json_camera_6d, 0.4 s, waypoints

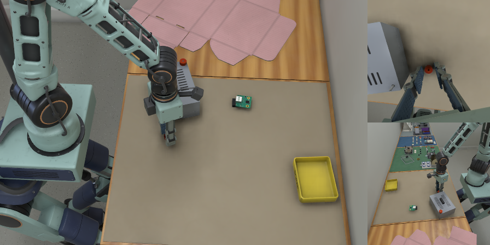R -44 30 1377, 1 57 82, 36 77 -53, 30. Base. Camera 1176, -1 -57 -82
{"arm": {"position": [-0.044, 0.030, 1.377], "rotation": [0.933, -0.304, 0.192, 0.359, 0.767, -0.532], "gripper": 0.030}, "base": [0.000, 0.000, 0.000]}

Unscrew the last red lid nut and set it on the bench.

{"arm": {"position": [-0.042, -0.025, 1.324], "rotation": [0.970, -0.209, 0.124, 0.243, 0.797, -0.552], "gripper": 0.030}, "base": [0.000, 0.000, 0.000]}
